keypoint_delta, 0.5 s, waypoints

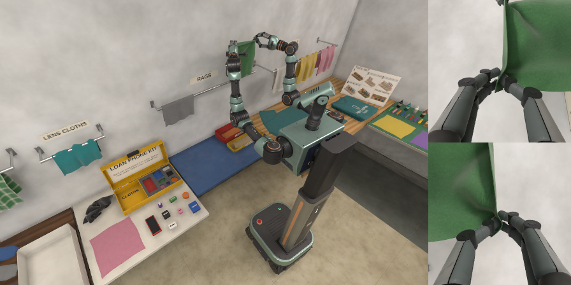R 260 484 1486, -85 -11 52, 7 -99 -10, 0, tips 0 -6 146, 12 5 147, -12 5 148. L 100 484 1380, 3 -10 99, -7 99 10, 0, tips 0 7 147, 12 -6 148, -12 -4 148. Base. Camera 2072, -2 69 73, 100 3 0

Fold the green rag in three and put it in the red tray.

R495499496499501501499501501t500513494i500490496m500489495 L494501497501499499501499499t500485493i500514494m500511495 B501493498
